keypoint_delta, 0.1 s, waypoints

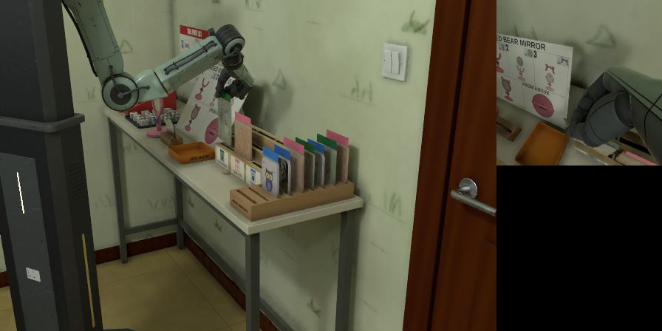R -82 389 1792, -51 78 38, 78 22 59, 0, tips 20 40 149, 26 52 139, 7 55 139, -13 49 80. Base. Camera 1472, 0 34 94, 100 1 0

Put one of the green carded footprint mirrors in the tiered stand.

R507505503502504491502505491t502521493i500492495m499493496r500500500 B500500500
